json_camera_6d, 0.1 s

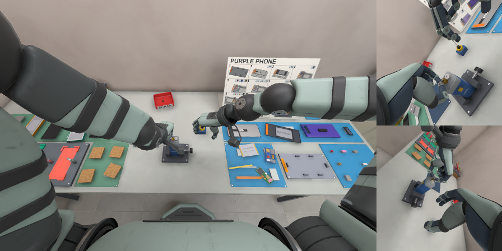R 63 31 527, 0 58 82, -90 -35 25, 52, tips 12 7 105, 20 71 106, 5 71 105, -8 34 55. L -72 53 554, 0 58 82, -19 80 -57, 1, tips 14 -28 90, 15 -48 91, 6 -37 55, -8 -35 49. Base. Head 0 55. Camera 622, 0 -57 -82
{"right": {"position": [0.063, 0.031, 0.527], "rotation": [-0.429, 0.736, -0.524, -0.904, -0.351, 0.245], "gripper": 0.052, "thumb": [0.012, 0.007, 0.105], "index": [0.020, 0.071, 0.106], "middle": [0.005, 0.071, 0.105], "ring": [-0.008, 0.034, 0.055]}, "left": {"position": [-0.072, 0.053, 0.554], "rotation": [0.982, 0.151, -0.109, -0.186, 0.803, -0.566], "gripper": 0.001, "thumb": [0.014, -0.028, 0.090], "index": [0.015, -0.048, 0.091], "middle": [0.006, -0.037, 0.055], "ring": [-0.008, -0.035, 0.049]}, "base": [0.000, 0.000, 0.000], "head": [-0.001, 0.961]}

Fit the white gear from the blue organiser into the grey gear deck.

{"right": {"position": [0.063, 0.031, 0.527], "rotation": [-0.428, 0.737, -0.523, -0.904, -0.351, 0.245], "gripper": 0.052, "thumb": [0.012, 0.007, 0.105], "index": [0.019, 0.071, 0.106], "middle": [0.005, 0.071, 0.105], "ring": [-0.008, 0.033, 0.056]}, "left": {"position": [-0.072, 0.055, 0.556], "rotation": [0.983, 0.151, -0.108, -0.186, 0.804, -0.565], "gripper": 0.000, "thumb": [0.015, -0.031, 0.089], "index": [0.016, -0.044, 0.090], "middle": [0.006, -0.037, 0.055], "ring": [-0.008, -0.035, 0.049]}, "base": [0.000, 0.000, 0.000], "head": [0.001, 0.960]}
